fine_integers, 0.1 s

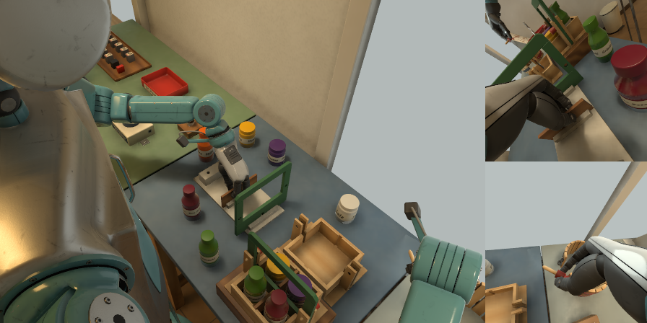R 552 -263 203, 0 42 -91, 88 -43 -19, 3, tips 16 33 124, 16 59 125, 7 45 63. L 392 151 48, 0 0 -100, -23 97 0, 2, tips 15 -38 124, 21 -55 125, 4 -55 125. Base. Camera 125 -383 831, 32 58 -75, 89 -47 1
55219,-26320,20303,-23596,-14179,-3192,344,1560,3342,12381,1573,5882,12505,671,4491,6269,39167,15100,4788,3558,-31189,-27,166,1518,-3823,12406,2138,-5461,12539,425,-5517,12544,0,0,0

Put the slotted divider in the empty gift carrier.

55215,-26320,20309,-23596,-14179,-3193,4,1649,4292,12095,1767,4912,12224,668,4498,6268,39167,15114,4814,3561,-31188,-29,0,1658,-5231,11892,1997,-4561,12145,436,-5040,12322,-28,22,2
